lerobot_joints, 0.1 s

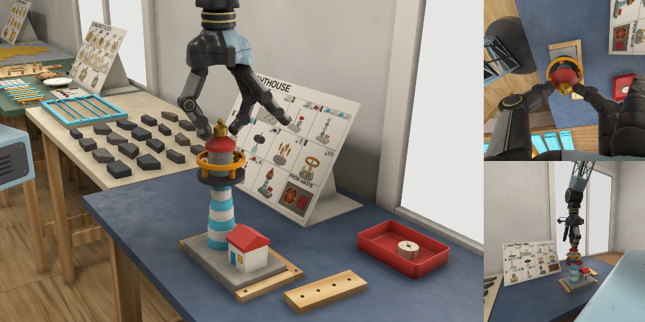R joints 60 16 29 127 -13 39 12, 462 -275 278, 0 0 -100, 83 -56 0, 33, tips 0 -30 176, 30 123 159, 0 26 178, -30 118 163. Torso joints 569. Camera -281 -840 576, 76 53 -37, 57 -82 0
{"j1.pos": 60.2, "j2.pos": 16.4, "j3.pos": 29.1, "j4.pos": 127.2, "j5.pos": -12.6, "j6.pos": 38.8, "j7.pos": 11.7, "grip.pos": 21, "thumb_x.pos": 0.0, "thumb_y.pos": -29.5, "thumb_z.pos": 175.6, "index_x.pos": 30.3, "index_y.pos": 122.5, "index_z.pos": 159.0, "middle_x.pos": 0.0, "middle_y.pos": 26.5, "middle_z.pos": 177.5, "ring_x.pos": -30.3, "ring_y.pos": 118.2, "ring_z.pos": 162.6, "t1.pos": 568.9}

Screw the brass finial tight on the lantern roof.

{"j1.pos": 66.0, "j2.pos": 17.6, "j3.pos": 35.8, "j4.pos": 127.2, "j5.pos": -16.1, "j6.pos": 39.3, "j7.pos": -8.5, "grip.pos": 22, "thumb_x.pos": 0.0, "thumb_y.pos": -29.0, "thumb_z.pos": 175.4, "index_x.pos": 30.3, "index_y.pos": 125.7, "index_z.pos": 155.9, "middle_x.pos": 0.0, "middle_y.pos": 26.6, "middle_z.pos": 177.5, "ring_x.pos": -30.3, "ring_y.pos": 124.6, "ring_z.pos": 157.3, "t1.pos": 569.1}
